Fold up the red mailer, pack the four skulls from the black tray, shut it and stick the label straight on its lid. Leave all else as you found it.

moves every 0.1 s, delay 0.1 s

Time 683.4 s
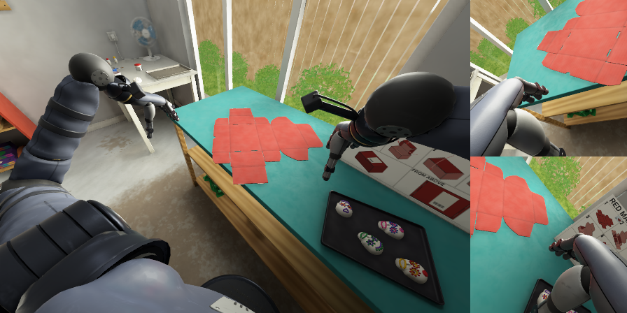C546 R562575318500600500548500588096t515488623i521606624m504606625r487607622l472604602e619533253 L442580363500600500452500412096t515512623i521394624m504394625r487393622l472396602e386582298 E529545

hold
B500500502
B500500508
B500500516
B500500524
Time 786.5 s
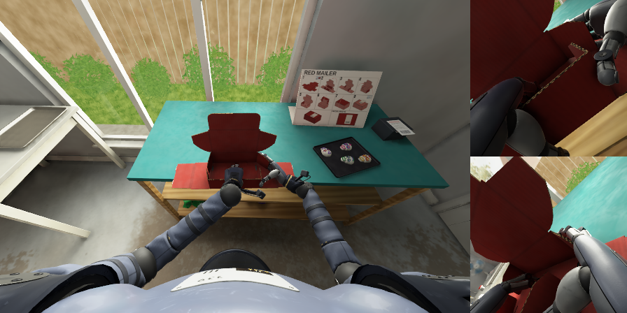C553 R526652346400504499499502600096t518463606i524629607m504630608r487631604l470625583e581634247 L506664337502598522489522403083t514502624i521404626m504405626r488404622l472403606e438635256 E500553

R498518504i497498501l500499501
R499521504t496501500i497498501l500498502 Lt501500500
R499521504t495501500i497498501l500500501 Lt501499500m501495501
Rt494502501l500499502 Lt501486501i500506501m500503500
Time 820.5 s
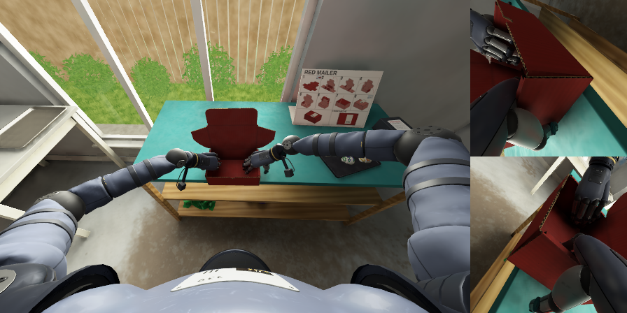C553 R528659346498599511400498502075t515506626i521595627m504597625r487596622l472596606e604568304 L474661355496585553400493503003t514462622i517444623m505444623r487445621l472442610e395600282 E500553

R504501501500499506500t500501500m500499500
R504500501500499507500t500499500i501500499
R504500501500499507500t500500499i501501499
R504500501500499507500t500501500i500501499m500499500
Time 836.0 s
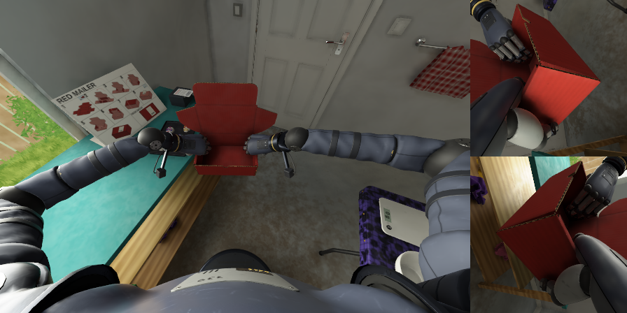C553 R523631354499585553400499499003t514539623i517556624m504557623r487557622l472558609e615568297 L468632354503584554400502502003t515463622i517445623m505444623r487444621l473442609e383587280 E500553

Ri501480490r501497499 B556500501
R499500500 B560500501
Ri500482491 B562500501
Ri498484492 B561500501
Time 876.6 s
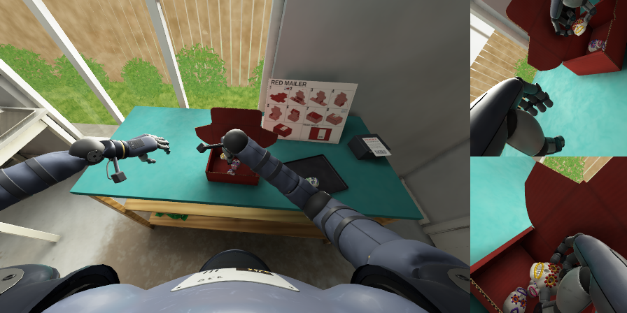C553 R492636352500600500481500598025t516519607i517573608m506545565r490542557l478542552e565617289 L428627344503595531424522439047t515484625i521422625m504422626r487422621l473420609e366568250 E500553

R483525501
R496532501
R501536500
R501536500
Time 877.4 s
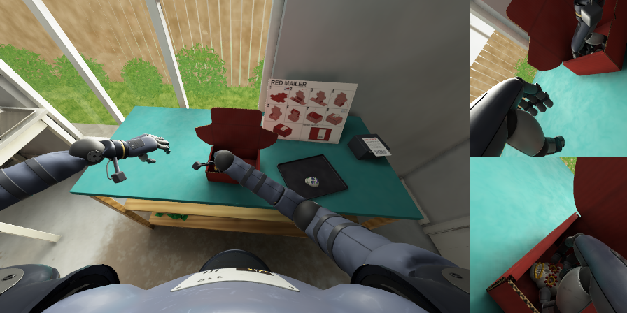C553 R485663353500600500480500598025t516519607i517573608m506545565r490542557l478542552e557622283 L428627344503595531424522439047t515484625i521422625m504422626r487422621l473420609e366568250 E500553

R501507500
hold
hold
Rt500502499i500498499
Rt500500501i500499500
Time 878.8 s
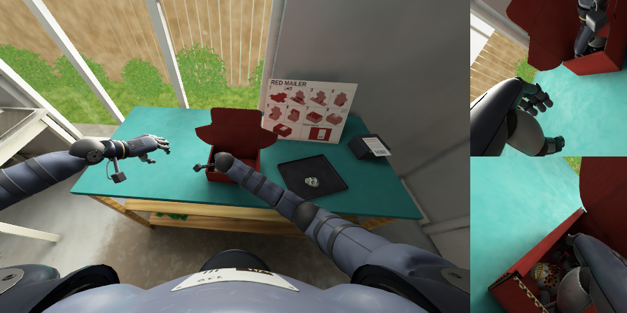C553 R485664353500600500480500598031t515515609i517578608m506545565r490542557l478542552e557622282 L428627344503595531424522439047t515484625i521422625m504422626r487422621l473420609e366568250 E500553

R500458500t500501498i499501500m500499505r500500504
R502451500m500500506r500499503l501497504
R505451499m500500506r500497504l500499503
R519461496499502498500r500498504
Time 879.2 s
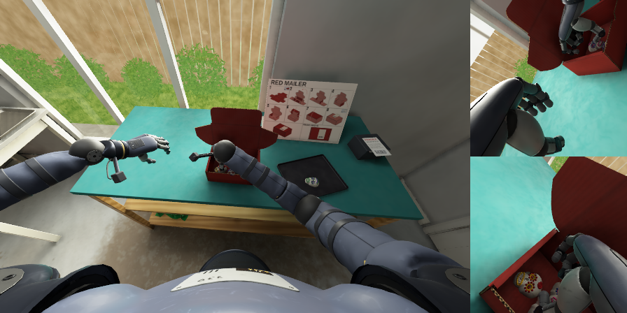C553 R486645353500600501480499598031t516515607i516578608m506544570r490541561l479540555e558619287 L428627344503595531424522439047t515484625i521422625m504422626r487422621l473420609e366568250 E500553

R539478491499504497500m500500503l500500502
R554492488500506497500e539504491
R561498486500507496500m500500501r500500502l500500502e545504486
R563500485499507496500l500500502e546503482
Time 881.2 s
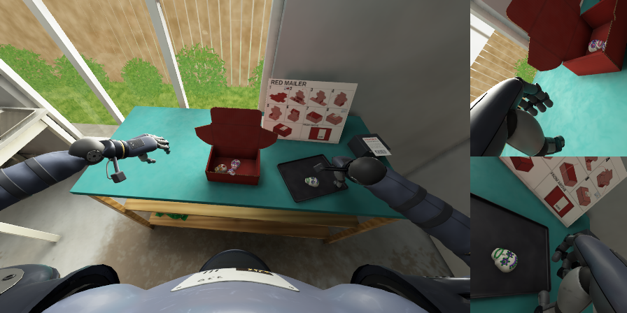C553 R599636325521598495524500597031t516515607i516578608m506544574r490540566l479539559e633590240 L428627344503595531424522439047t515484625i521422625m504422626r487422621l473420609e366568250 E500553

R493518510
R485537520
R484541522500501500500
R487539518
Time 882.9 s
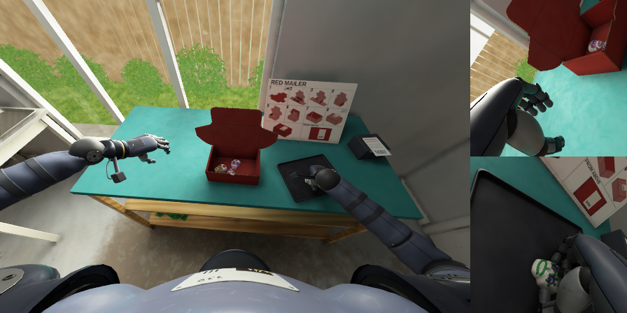C553 R592665335522597495525499597025t516519607i516574607m506544571r491540563l479539557e619610246 L428627344503595531424522439047t515484625i521422625m504422626r487422621l473420609e366568251 E500553

R500491499m500500497r500500497l500500498
R500484500e506492503
R500480500m500500497r499501497l500500498
R500487500
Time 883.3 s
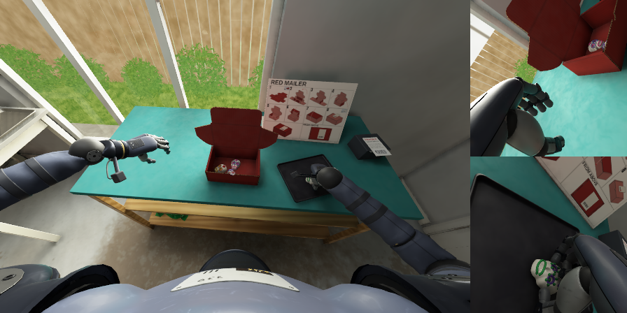C553 R592661335522597495525500597025t516519607i516574608m506544568r491540560l479539555e620609246 L428626344503595531424522439047t515484625i521422625m504422626r487422621l473420609e366568250 E500553

R500496500
Rm500501498r500501499l500501499
hold
R500496500
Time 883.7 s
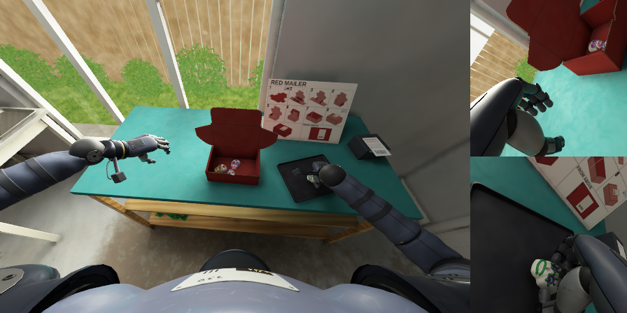C553 R592658335522597494525500597025t516519607i516574608m506544565r490541558l479540553e621607246 L428627344503595531424522439047t515484625i521422625m504422626r487422621l473420609e366568250 E500553

R500480500
R500464501
R496459501
R489462502499500499500
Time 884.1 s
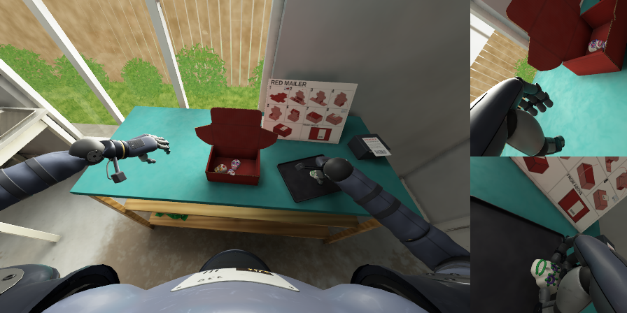C553 R592647335522597495525500597025t516519607i516574608m506545564r490541558l479540553e623605248 L428627344503595531424522439047t515484625i521422625m504422626r487422621l473420609e366568250 E500553

R477471504499500497500
R463481507499500497500
R450490509499500496500
R441497510498500495500
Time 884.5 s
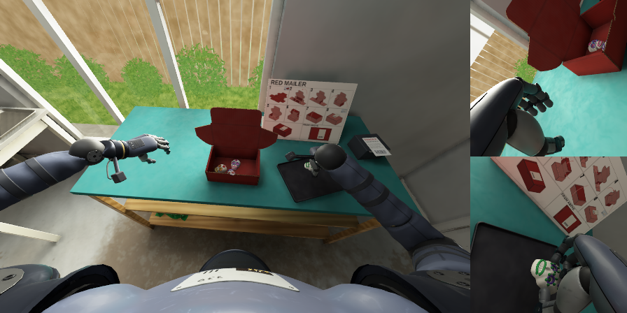C553 R579636337525597494525500597025t516519607i516574608m506545564r490541558l479540553e617608258 L428627344503595531424522439047t515484625i521422625m504422626r487422621l473420609e366568250 E500553

R437499511498500494500e450517544
R439499511499499494500e450510541
R449499509499499496500t500504499i501495498r500501499l500501499e456506531
R460499507499500497500e464503523
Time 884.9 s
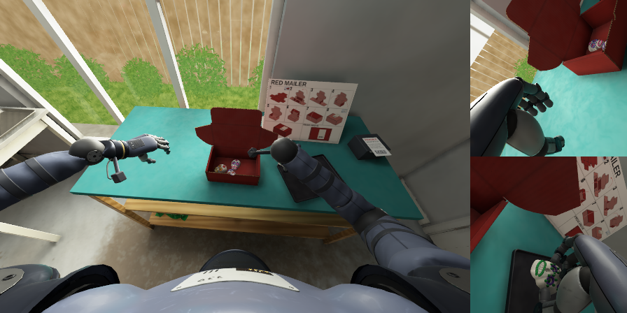C553 R553635342533594492524500597025t516519607i516573608m506545564r490541558l479540553e596615277 L428627344503595531424522439047t515484625i521422625m504422626r487422621l473420609e366568250 E500553

R464499507500500497500e458510511
R458500507500500497500e436522497
R447501508499500496500e423519496
R446504508499499495500e435505502
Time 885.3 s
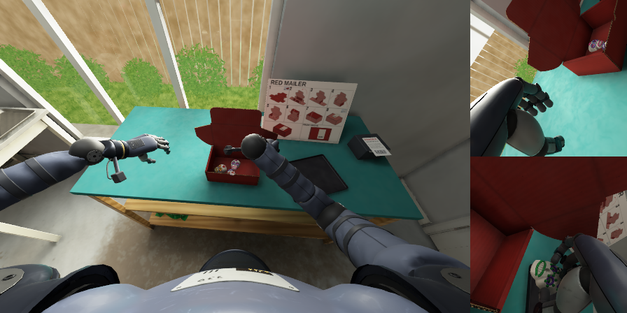C553 R537635345537592491525500597025t516519607i517573608m506545564r490542557l478541552e573621282 L428627344503595531424522439047t515484625i521422625m504422626r487422621l473420609e366568250 E500553

R456510507499499496500e459496505
R474520505500500498500e481497503
R490529502e496503496
R499534501
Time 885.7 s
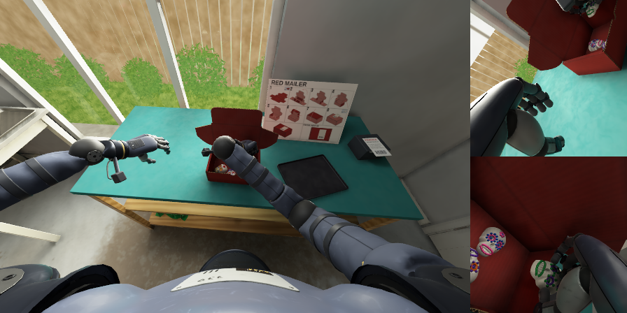C553 R518641348543590489524500597025t517519607i517573608m506545564r490542557l478541552e554621284 L428627344503595531424522439047t515484625i521422625m504422626r487422621l473420609e367568250 E500553

R501536500
R500535499
R500532499
R500526500
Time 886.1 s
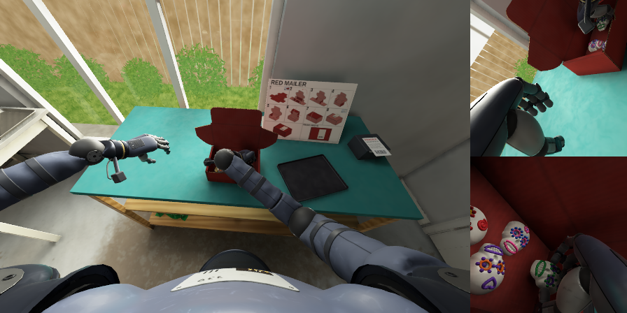C553 R518657348543590489524500597025t517519607i517573608m506545564r490542557l478541552e554624279 L428627344503595531424522439047t515484625i521422625m504422626r487422621l473420609e366568250 E500553

R500519500
R500511500
R500504500
hold
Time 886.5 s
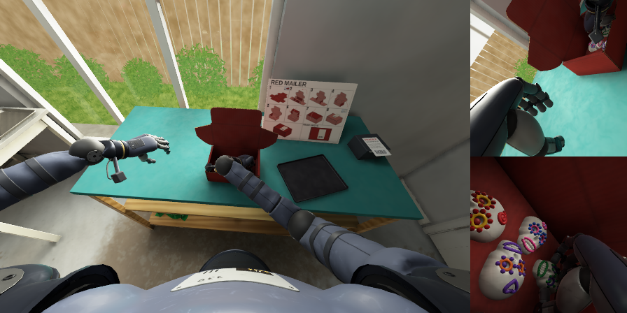C553 R518664348542590489524500597025t516519607i517573607m506545564r490542557l478541552e553625277 L428627344503595531424522439047t515484625i521422625m504422626r487422621l473420609e366568250 E500553

hold
Rt500503499i501497499
Rt500501500i500499500
Rt500499500i500501500
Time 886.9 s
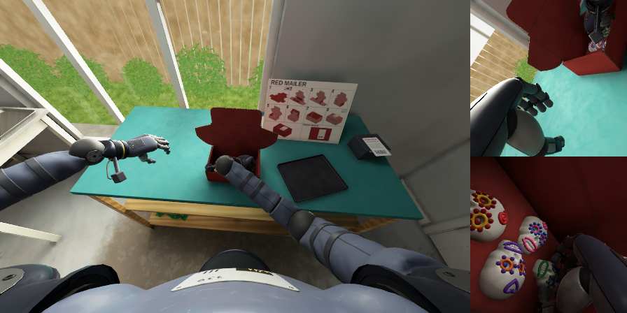C553 R518664348542590489524500597025t517519607i517573607m506545564r490542557l478541552e553625277 L428627344503595531424522439047t515484625i521422625m504422626r487422621l473420609e366568250 E500553

Rt499498500i499502500
Rt499496501i499504500
Rt500498500m500499504r500499504l500500502
Ri500503500m500499507l500499503
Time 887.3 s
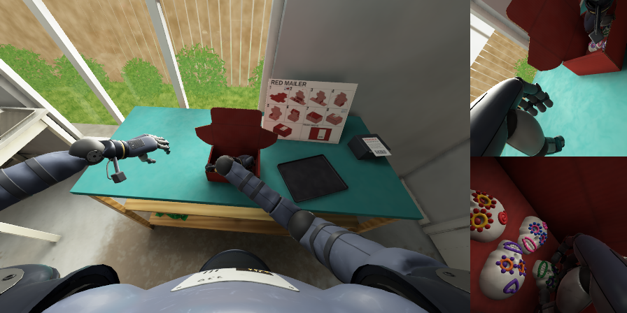C553 R518664348542590489524500597029t516517607i516576608m506545564r490542557l478541552e553625277 L428627344503595531424522439047t515484625i521422625m504422626r487422622l473420609e366568250 E500553

Rm500499507
R500499500t500499500m500500506r500498504l500499502
R500491500l501498503
R500479500r500499503
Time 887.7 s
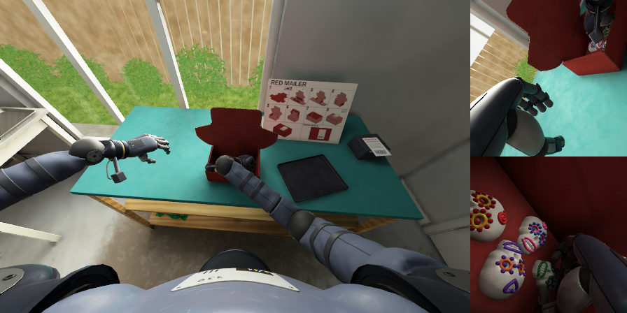C553 R518663348542590489524500597030t516516607i516578608m506544572r490540562l478540555e553625277 L428627344503595531424522439047t515484625i521422625m504422626r487422621l473420609e366568250 E500553

R501465500m500500501r500500502l501499503
R501453499e502491514
R502450496500499501500r500501502e504491515
R506453491500497503500l500501501
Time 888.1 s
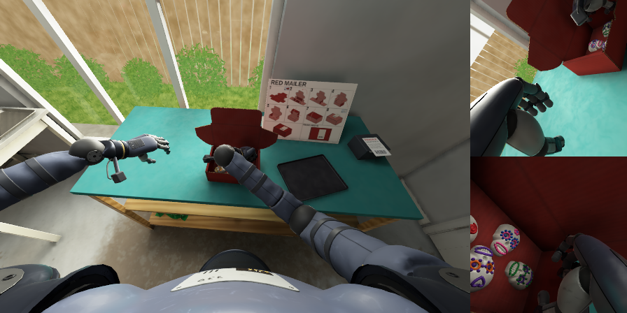C553 R518646348542590490524500597030t516515607i516578608m506544574r490540565l479539558e554623281 L428627344503595531424522439047t515484625i521422625m504422626r487422621l473420609e366568250 E500553

R517464477500493509500
R528474463500488514500
R535481453500485517500
R537485450500484519500
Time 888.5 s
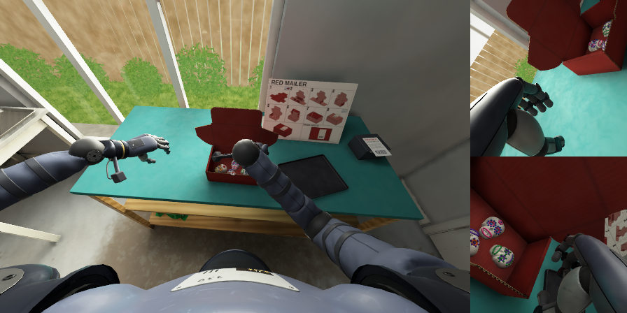C553 R526632336528596496510502600030t516515607i516578608m506544574r490541566l479539559e565625277 L428627344503595531424522439047t515484625i521422625m504422626r487422621l473420609e366568250 E500553

R537487450500483520500
R534487453500484518500e553501442
R520492471500490511500
R506498491
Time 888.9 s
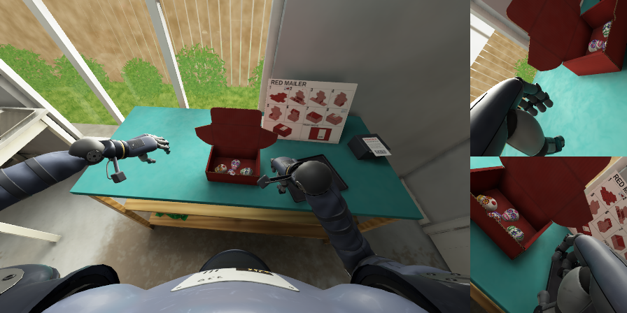C553 R540626315501600501485500599030t516515607i516578608m506544574r490541566l479539559e587630253 L428627344503595531424522439047t515484625i521422625m504422626r487422621l473420609e366568250 E500553

R500501500
hold
Ri499501500
Rt500496504i499507503m500501505r500500501
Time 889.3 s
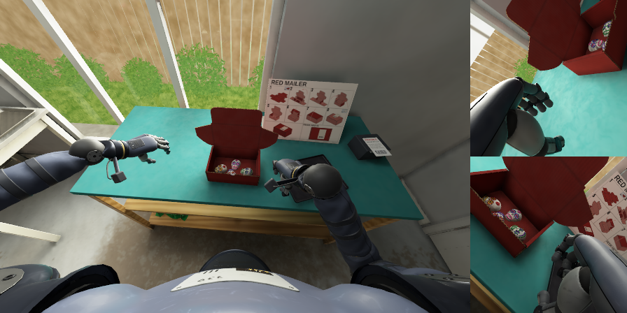C553 R541626314500600500484500599030t516515607i516578608m506544574r490541566l479539559e591629249 L428627344503595531424522439047t515484625i521422625m504422626r487422622l473420609e367568250 E500553

Rt501483511i500524506m499510521r499501515l500499507
Rt501468511i503536504m497544540r496523541l499505529
Rt499457499i505542496m498577531r494563545l494539545
Rt496464489i505528494m499577512r496581525l490579524
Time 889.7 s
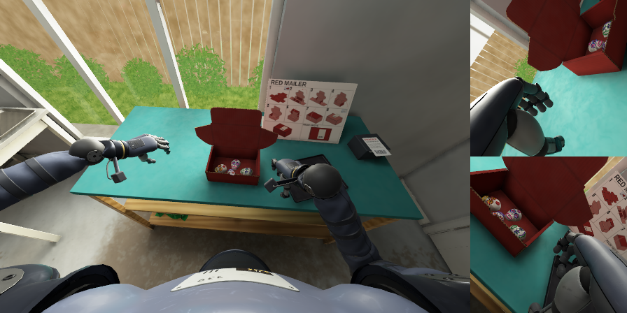C553 R541626315500600500484500599078t517493619i517608614m506565607r489548595l480539577e590629250 L428627344503595531424522439047t515484625i521422625m504422626r487422621l473420609e366568250 E500553

Ri503515494m499548494r499569499l489576501
Rt499492493m500518493r503535490l496550478
Rt501498497r502514493l500517485
R498500501t501504503i500497503m500497503r501498503l504500500
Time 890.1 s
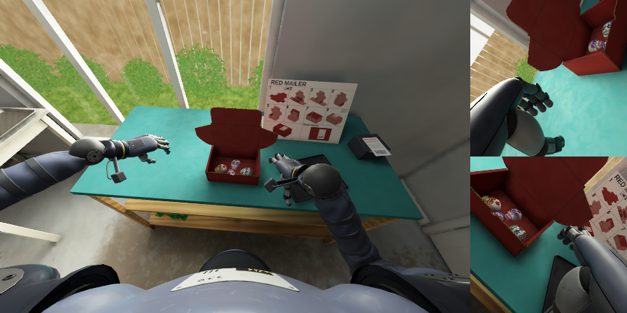C553 R541626315500600500484500599096t514464607i521629607m504629609r487627607l468620589e590629250 L428627344503595531424522439047t515484625i521422625m504422626r487422621l473420609e366568250 E500553

R488500504503501500500t501505504i500495504m500496504r500497504
R477500508506501500500t500508507i500492508m500492507r500492507l503492508
R472501510507501501500t500511508i500489509m500489509r500488509l501494506
R472501510507502501500t500510507i500489509m500488509r500487509l500492507
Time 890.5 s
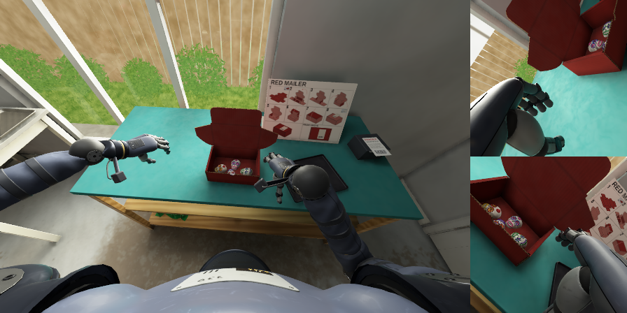C553 R534626317500600506485494599096t515470612i521624613m504624614r487623611l472617593e587630251 L428627344503595531424522439047t515484625i521422625m504422626r487422621l473420609e366568250 E500553

R473501510507502501500t500508505i500486509m500488508r500487508l500489508
R472501510508501501500t500505503i500486508m500487507r500487505l500489508
R472501510508501501500t500504502i500485506m500488504r500487503l500490506
R473501510507502501500t500504502i500486503m500488502r500489501l500492505
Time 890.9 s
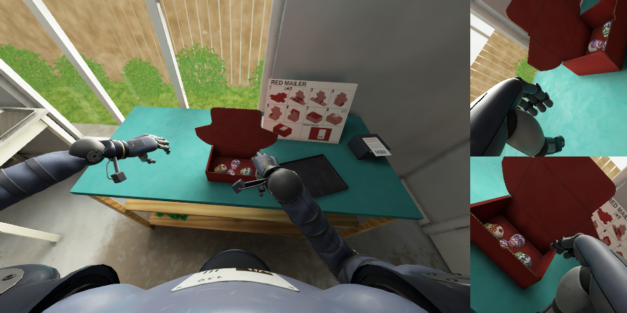C553 R521626322499599517488483598096t515480619i521608623m504608624r487606621l472605602e578632254 L428627344503595531424522439047t515484625i521422625m504422626r487422621l473420609e366568250 E500553

R473501510507502501500t500508504i500488501m500488500r500487500l501493504e486501508
R472501510507501501500t500510504m500488500r500488500l501496502e494497515
R473501510507501501500t500511504i500492499m500488500r500488500l501495502e492497514
R473502510507502501500t500511502i500490500m500488500r500487500l500489503e485500508
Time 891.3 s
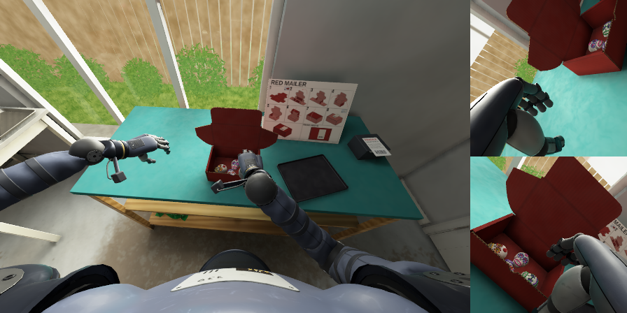C553 R509627327498596527491473596088t515489623i521592626m504593625r487591621l473596607e572633258 L428627344503595531424522439047t515484625i521422625m504422626r487422621l473420609e366568250 E500553

R472501509507502501500t500509501i500490500m500488500r500488500l500488502e482501505
R474501509507501501500t500512500i500489500m500488500r500488500l499488501
R484500506t500510500i500489500m500488500r500490500
R496500501501500501500t500510500i500489500m500490500r500495500l500492499
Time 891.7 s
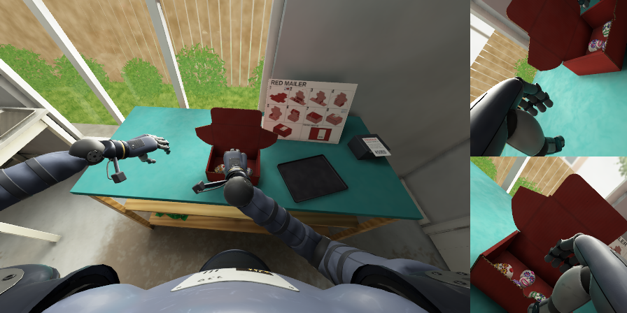C553 R498628332498593537493463593061t515502625i521579626m504578625r487576622l473580610e565633261 L428627344503595531424522439047t515484625i521422625m504422626r487422621l473420609e366568250 E500553

R501500500t500510500i500494500m500495500r500496500l500497499
Rt500510500i500496500m500497500l500496500
Rt500511500l500497500
Rt500503500
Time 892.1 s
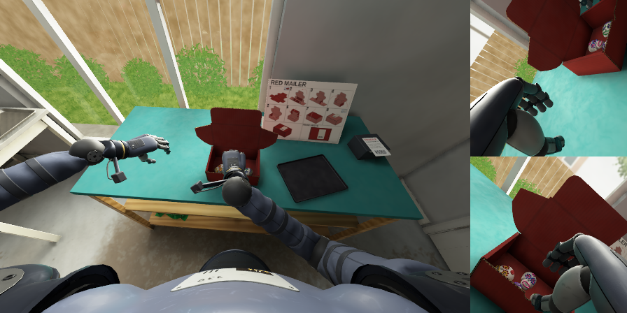C553 R497627332497593537494463593041t515514625i521571626m504571625r487571621l472575609e563633261 L428627344503595531424522439047t515484625i521422625m504422626r487422621l473420609e366568250 E500553

Rt500504499i500497499m500498500
Rt500505500i501500500m499500500
Rt500505500i500499500m500499500 L501499500
Rt500508499i500497500m500499500 L502498501500499498500
